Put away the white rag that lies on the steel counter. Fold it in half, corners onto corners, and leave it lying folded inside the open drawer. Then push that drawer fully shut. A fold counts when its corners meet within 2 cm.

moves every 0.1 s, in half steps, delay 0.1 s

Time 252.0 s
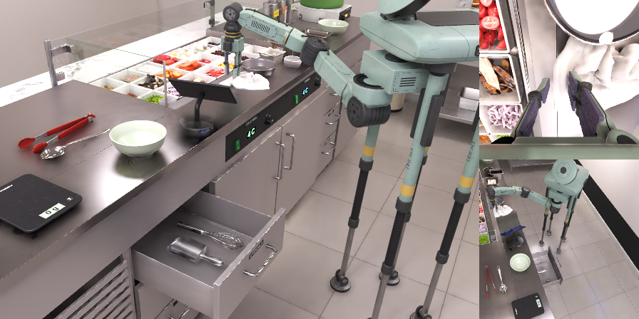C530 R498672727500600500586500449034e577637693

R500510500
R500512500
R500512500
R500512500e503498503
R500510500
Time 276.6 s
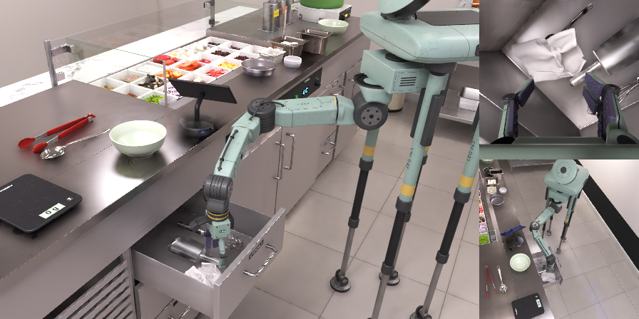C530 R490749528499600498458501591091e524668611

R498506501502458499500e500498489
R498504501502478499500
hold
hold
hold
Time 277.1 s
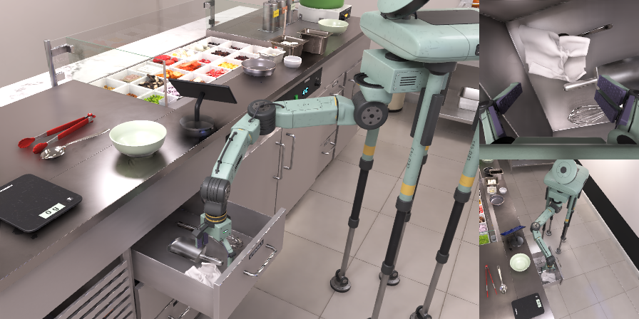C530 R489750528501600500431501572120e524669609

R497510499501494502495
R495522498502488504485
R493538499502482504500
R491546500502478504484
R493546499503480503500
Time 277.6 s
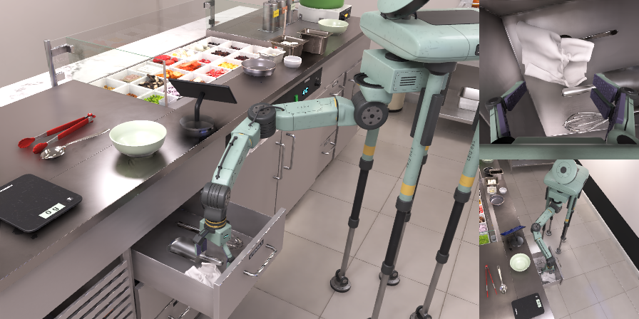C530 R488755528499600501424498565105e524671608

R495540498502486504500
R497534497501492502500
R498532501
R498528501500498500500e501508493
R498524501500498500504
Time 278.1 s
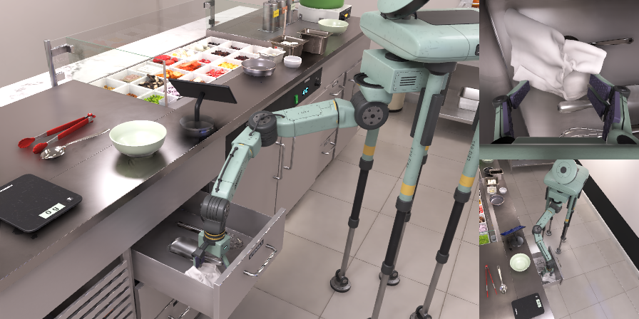C530 R487766527497600502418497557100e526677604

R496518500501498502500
R497518499
R500512500500498500500
hold
hold
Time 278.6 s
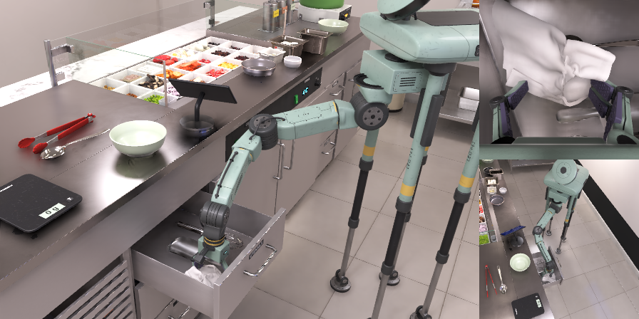C530 R487770527497600502417496555104e526679603

hold
R498502501
hold
R500504500
R500504500
R500504500
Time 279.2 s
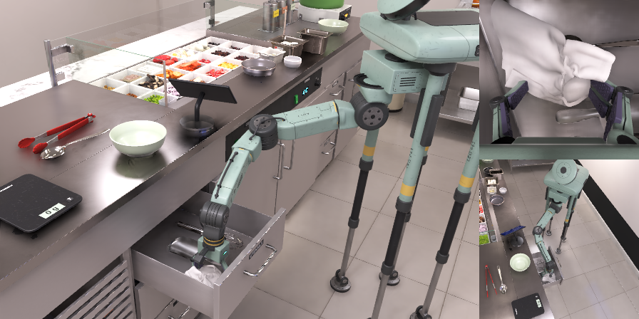C530 R486770527497600502417496555104e526679603

R500504500500500500504
R503506501500496500500
R504508500500494500508
R507508501500492500500
R507508501500492500500
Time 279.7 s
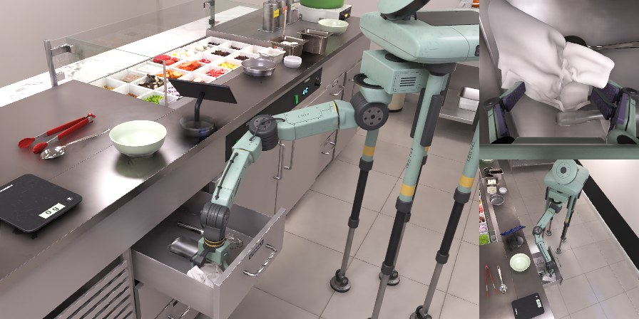C530 R487772527497600502415496553113e526680603

R504504500
hold
hold
hold
hold
R500488500
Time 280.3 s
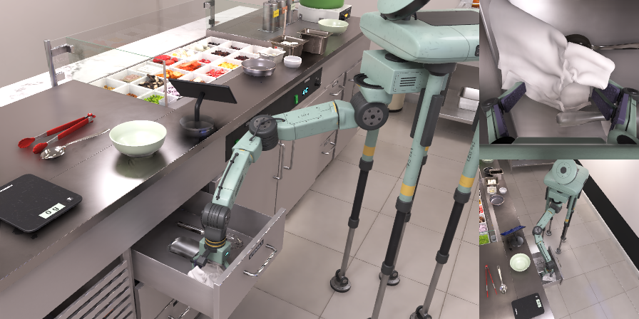C530 R488772528497600501414497551113e526680603

R502472499
R502460499
R503452501500500500505
R503444503
R503440503500500500507e494462516
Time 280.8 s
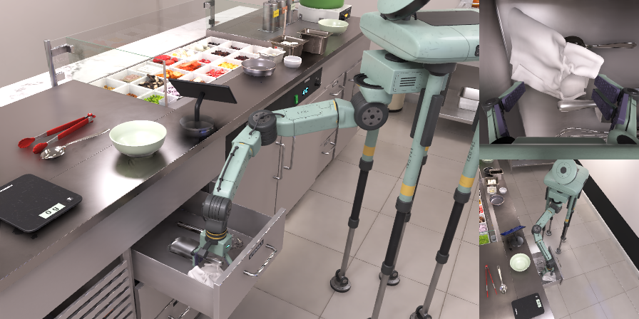C530 R488763528497600502414496550114e525677606

R504454500
R503468501
R503484501
R500492500
R500496500
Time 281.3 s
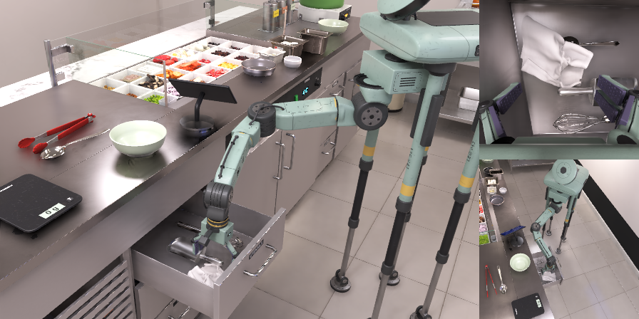C530 R489753528497600501414496550120e524670608

hold
hold
hold
R499504498501504502500
R497508497503510503492
R496514495504516505500
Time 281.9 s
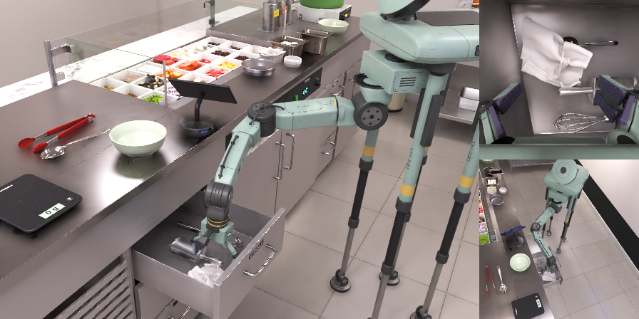C530 R489753528496600502415495552120e524670608

R495518493505522507485
R494520492506526508500
R492520492508530508490
R493520494508528508500e505502467
R496520495506524508497
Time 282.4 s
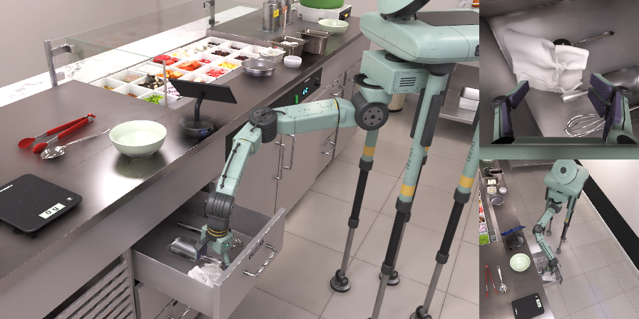C530 R487758526491599509429487570100e525672602

R496518495505516507500
R497518499503510503500
R499520498
R499524498501500502500
R499526498503500503500
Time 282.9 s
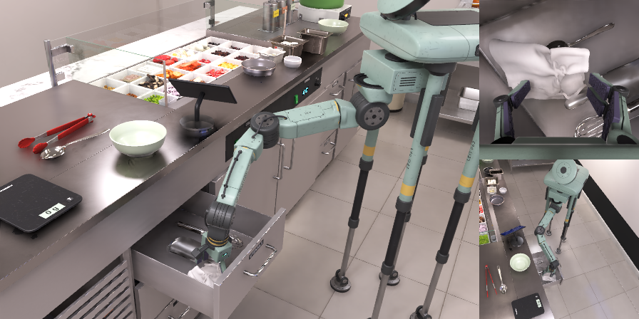C530 R486764525489598514438482577099e526674596

R500524500
R500514500
hold
R500500500
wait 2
R500502500
R501504502
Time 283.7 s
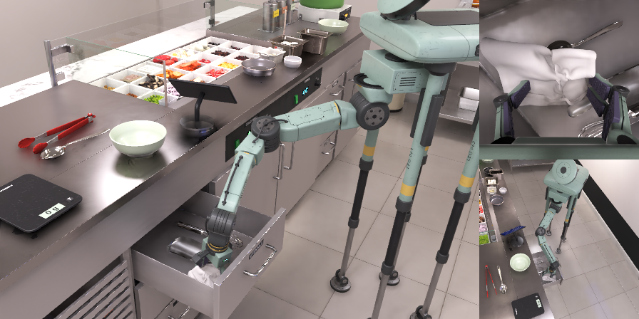C530 R486768525488598515439481576099e527677594

R499506503
R498506501499500498503
R496510502494498496500
R494512502491494493506
R495510504490494491500
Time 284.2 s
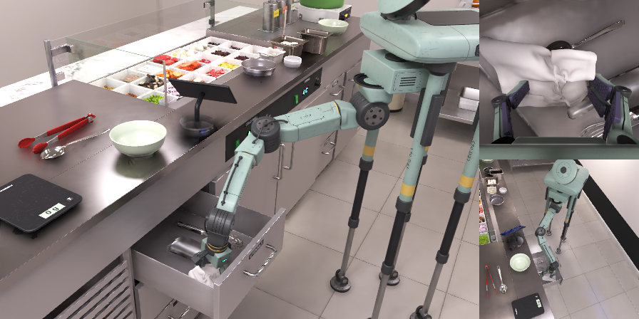C530 R486769526489599513438483576102e527678595

R496508502490494491500
R494508502490494491500
R496508502490496491500
R496506502492498492500
R498504501493500494503
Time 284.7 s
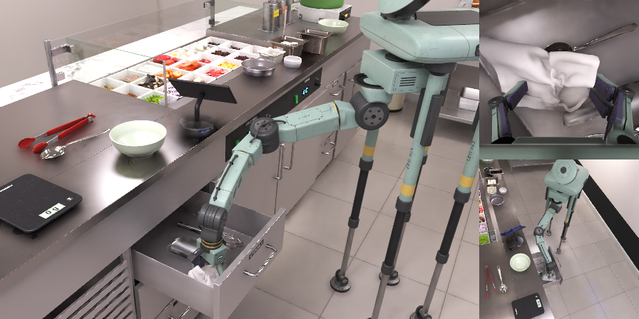C530 R485771526497600503433496574106e527681600

R500504500494500496500
R500504500
R500506500
R500506500
R500506500503500501500
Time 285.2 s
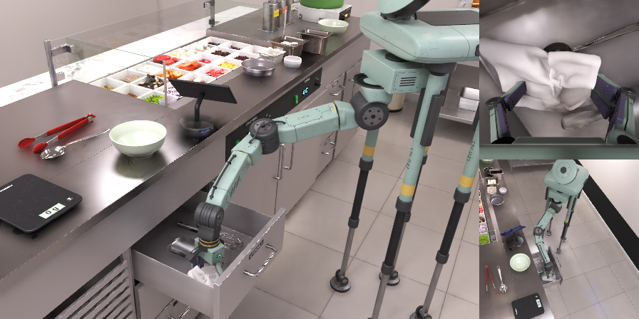C530 R484772526500600499433501574109e527683601

R499504498503500501497
R495504498503496501508
R490506498501494502500
R483508496501492502500
R481506495501490502500
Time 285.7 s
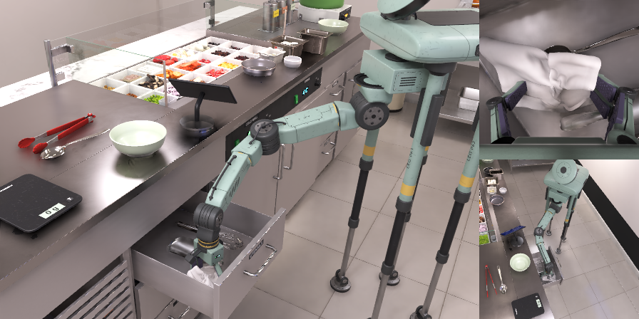C530 R483772526500600500431500572108e527683600

R479506496501488502500
R479506496501488502500
R481506495501490502500
R485506496503492501500
hold
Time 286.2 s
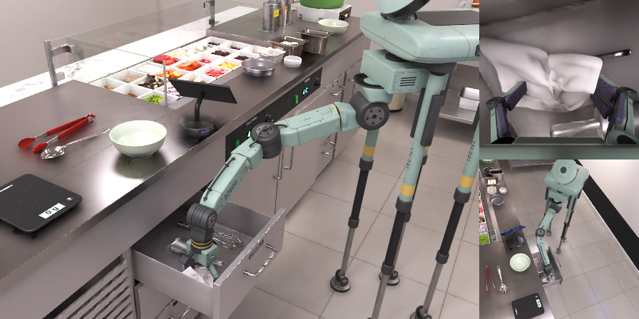C530 R478772524500600500424500565108e529683595

hold
hold
hold
hold
R498488501
R501472502501500502503
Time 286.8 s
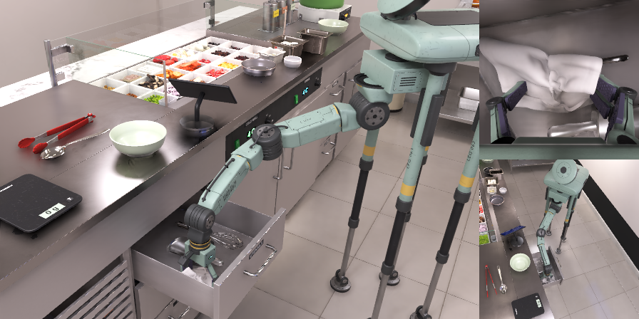C530 R477772524500600500423500564108e529684593

R505458502501500502503
R514450503500500500509
R529444501
R537446504500500500509e487466536
R532454504e490470528
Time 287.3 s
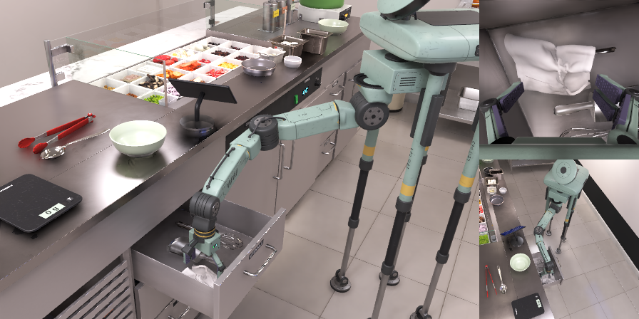C530 R482759524499600500423499564119e526678600

R523472503e495480518
R513486501
R506494499
R502496499
hold
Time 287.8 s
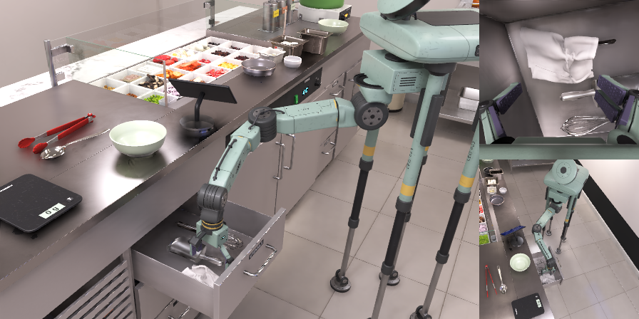C530 R486753525499600501423499564120e525673605

hold
R497506503503496503494
R496514506505492507481
R493524509509488511500
R490528513511486515480
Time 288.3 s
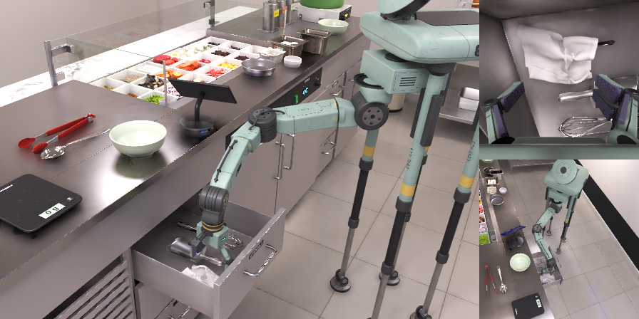C530 R485755526496600503420495560111e525673604

R493526509511486515500
R495524509509488511500
R498526505505494507500
R499530503502498506500
R500530500
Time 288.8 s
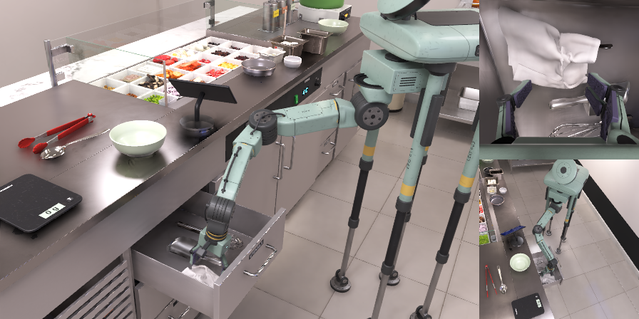C530 R484762528485598510416482552095e525674602

R500526500501500502500
R501514502
R500504500501500502500
hold
hold
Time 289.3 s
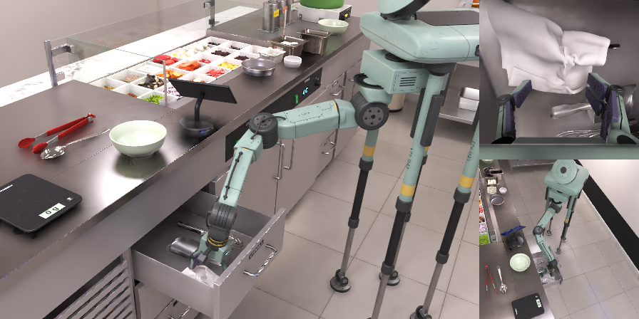C530 R484767528483598511417480551094e526677601

hold
R500502500
R500506500
R500508500
R500506500
R498506501
R500506500500500500503
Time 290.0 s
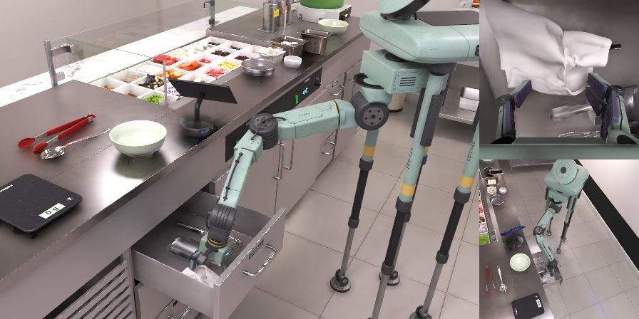C530 R484768528483598511417480551095e526678601

R504506498
R507506497500500500505
R511506495
R512506493
R512506493500500500500
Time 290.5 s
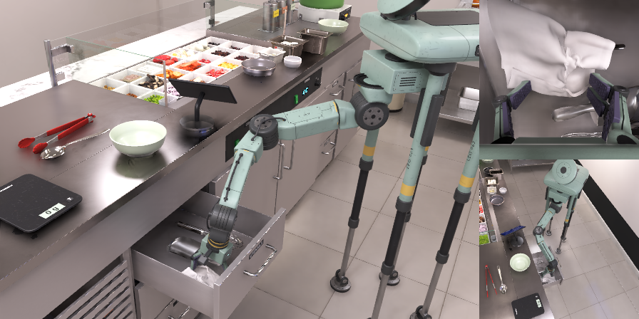C530 R485769528483598510416481552099e526678601

R512508493499500498504
R510506493
R508504494
R506504498
R504506498
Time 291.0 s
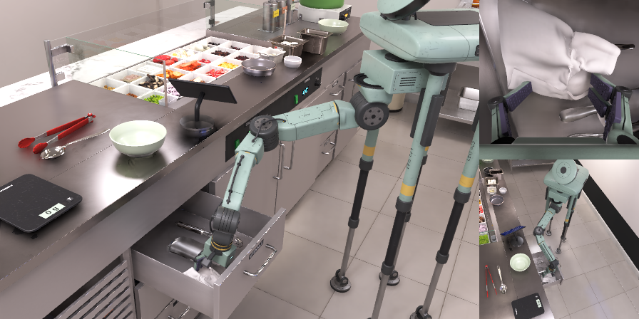C530 R488770526484598509416482552103e526679600

R502508499498500494500
R500508500495500489497
R499508503493500488500
R501510502492500486500
R498508501492500486500
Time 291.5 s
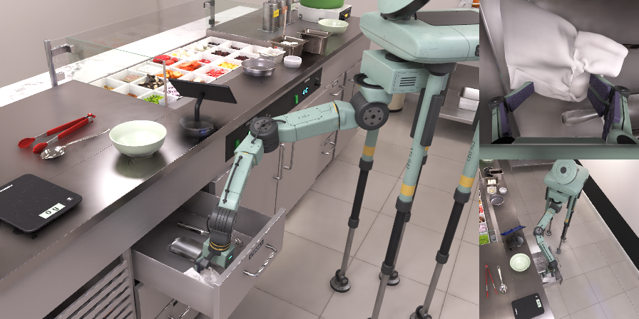C530 R488771526491599506415489552100e527681601

R498508501493500488500
R498506501493500490500
R501510502493500490500
R501512502494500492500
R503510501494500492500
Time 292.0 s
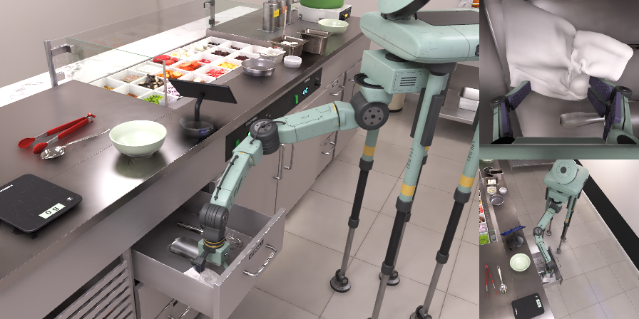C530 R488771526501600500415501553102e527684603

R502508499
hold
R504508498
hold
hold
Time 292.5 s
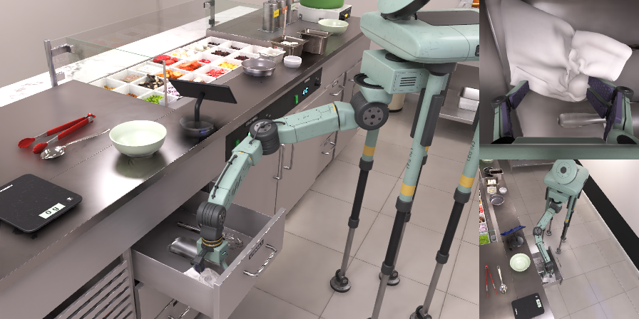C530 R488771526503600498415503553102e527684603

Re499498498
R500500500500500500500e500500500
R502490499498500496500
R503478501498500494503
R501464502
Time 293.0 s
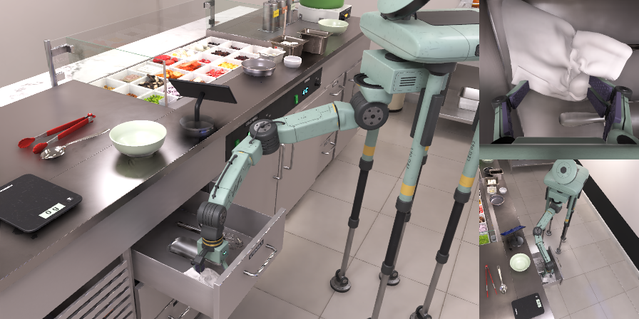C530 R488770526503600498415504553102e527684603

R502454499500502500513
R503446497501506502500
R506444498503510503512e492464508
R505454496503510503500
R506472498
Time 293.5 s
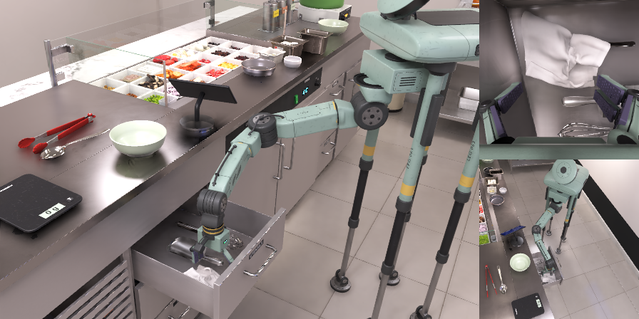C530 R489758525503600498417503556120e525678606

R504486498501502502500
R500492500
R499496498
hold
hold
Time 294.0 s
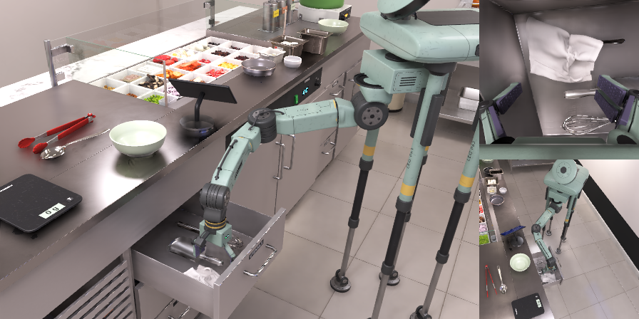C530 R489753525501600499419501558120e525675607

hold
R502496506497516499500
R504492509495534498500
R506486515490554498500e498496545
R510482518488568498500
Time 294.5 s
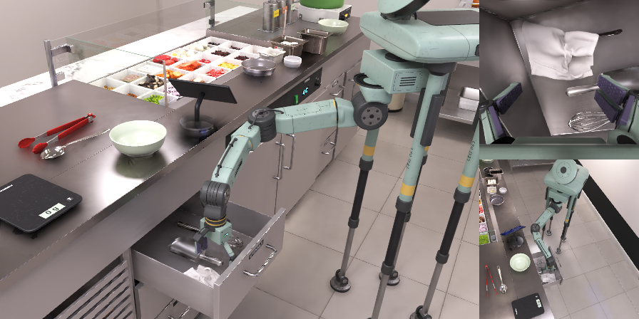C530 R490752526502600496430504571120e525675609

R510478522486576497500
R509478520486578497500
R510480522486580497500e506498559
R511480519486578497500
R509480520488574497500
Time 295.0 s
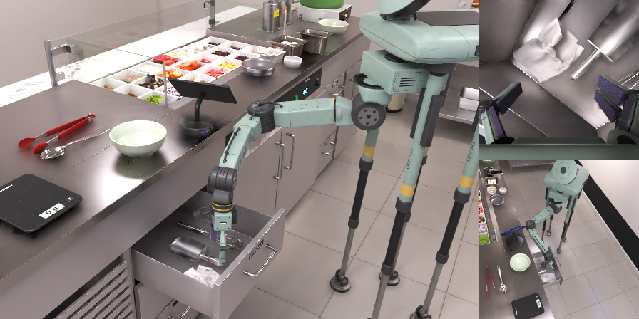C530 R492746532496599484493516598120e525675625

R508482518488570497500
R506488513490556498500
R503492507493540499500e504498520
R502496506497520499500e501496508
R502496504
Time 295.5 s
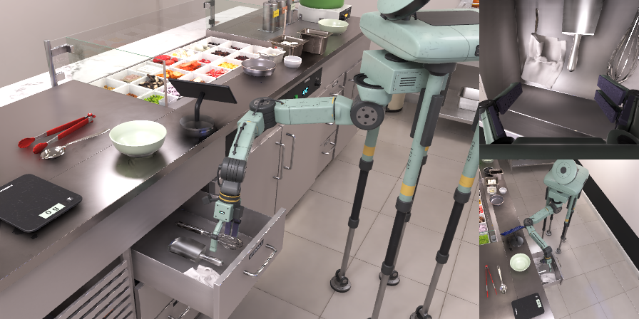C530 R494743535488597479542524587120e527676634

hold
R501500502
hold
hold
R493506499500500500485
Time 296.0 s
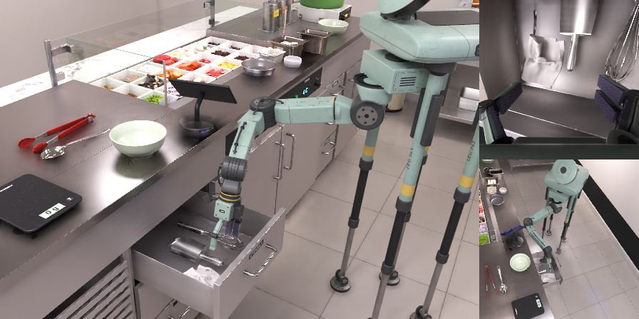C530 R494742536488597479543524587120e527676635

R483512496498502501470
R479516496
R479514496498504501461
R481514495
R480514498498502501462
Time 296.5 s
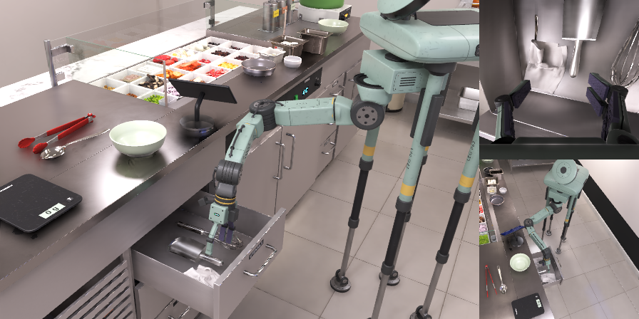C530 R490746535487597478545525586093e527678634

R480514498497502499500
R480514498497504499465
R481514495498504501500
R481514495497502503469
R480514498496502502500
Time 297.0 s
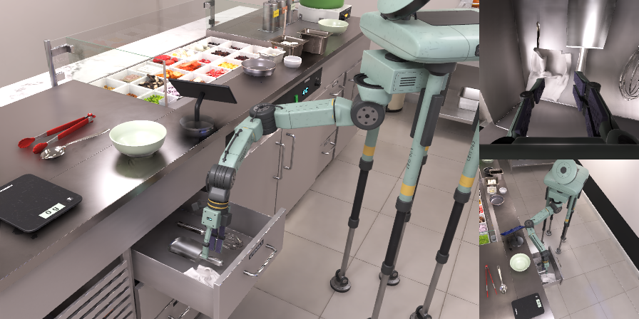C530 R484750534487596477547527584047e527681631

R481514497498504501471
R481516495
R482516495498502501476e498500490
R483518496
R483518496498502501500
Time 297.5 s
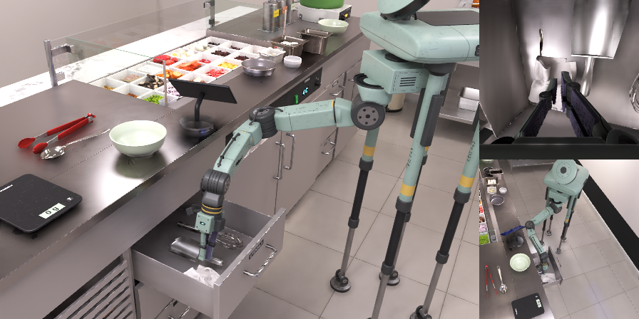C530 R479754533486596475548529583002e527682629

R486528493
R488534492
R492538491
R493538490
R496534491
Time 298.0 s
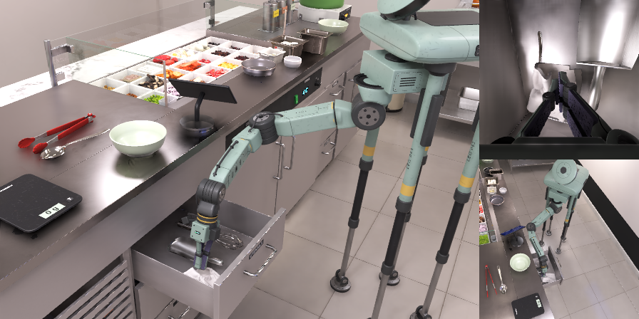C530 R476762531485596475549529582000e528686625

R497530493
R496518495
hold
hold
hold
R500500500
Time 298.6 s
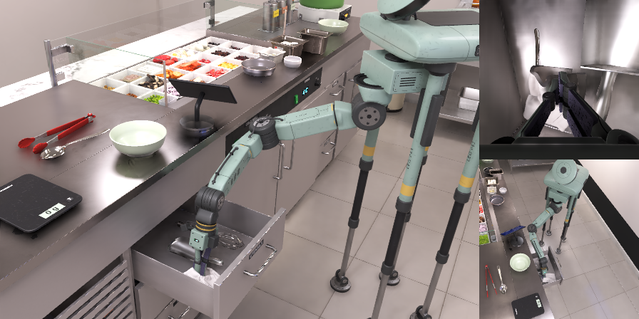C530 R475767530485596475549529582000e529690622

R500502500
R500504500
R499504498
R498502496500500500512
R496500491
R493498488502502499525
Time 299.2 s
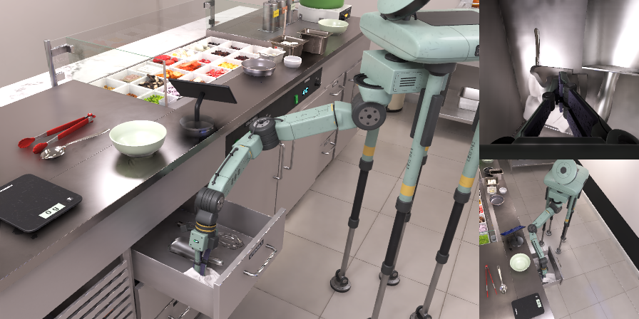C530 R475768529485596475549529582001e529690621

R493498488
R493498488502500499526
R491502489503500497500
R492504486508500494520
R492506486514500492500
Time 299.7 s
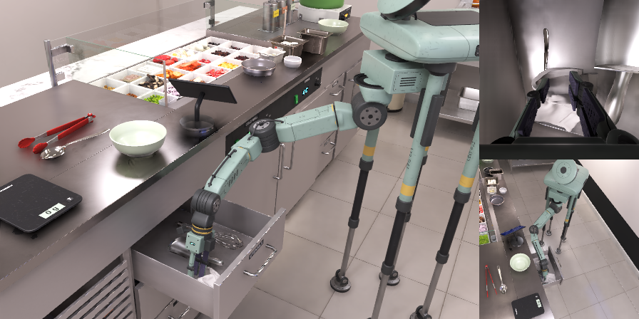C530 R473767526487597477550526583039e528689615

R492508486519498489510
R493508490521500489500
R496508491519500489505
R497506493518500490500
R498504494514500492500
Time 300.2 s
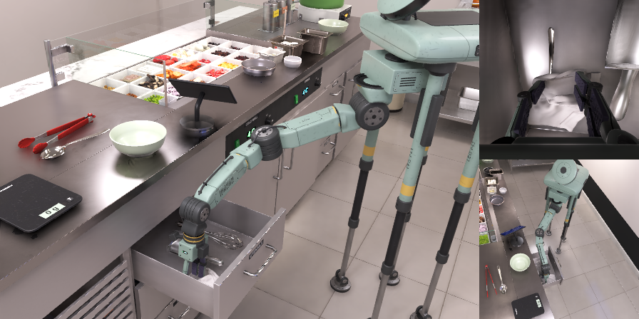C530 R471768523497600493551507586056e529686597

R499502498510500493500
R500502500
hold
R498502501
R500504500
hold
